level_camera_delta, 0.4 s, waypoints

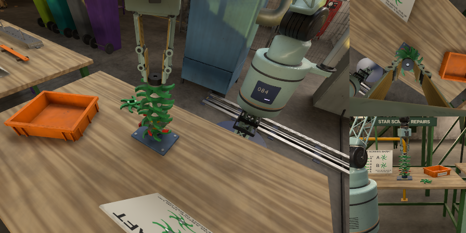R -40 239 450, 0 100 0, -100 0 6, 42. Base. Camera 1320, 5 68 74, 100 -8 0

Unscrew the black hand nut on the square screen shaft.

R499500500500434500484 B500500500
